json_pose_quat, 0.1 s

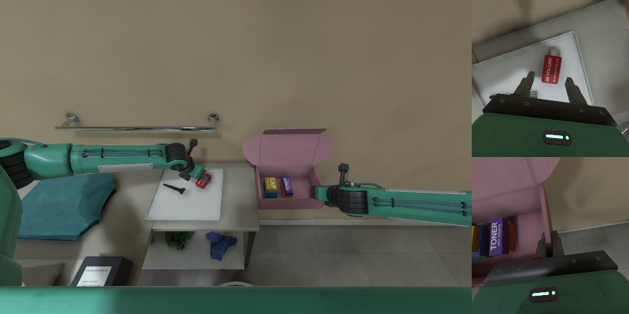R 516 -333 83, 66 0 -75, 0 -100 0, 9. L 587 161 74, 31 -17 -94, -48 -88 0, 65. Base. Head 0 47. Camera 135 -1 683, 68 0 -73, 0 -100 0
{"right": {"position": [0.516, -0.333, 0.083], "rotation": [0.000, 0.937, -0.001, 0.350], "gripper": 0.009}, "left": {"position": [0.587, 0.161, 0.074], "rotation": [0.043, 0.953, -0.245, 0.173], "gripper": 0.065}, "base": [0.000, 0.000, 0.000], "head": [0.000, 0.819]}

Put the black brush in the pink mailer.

{"right": {"position": [0.516, -0.332, 0.084], "rotation": [-0.005, 0.936, -0.003, 0.352], "gripper": 0.000}, "left": {"position": [0.594, 0.155, 0.050], "rotation": [0.043, 0.955, -0.240, 0.169]}}
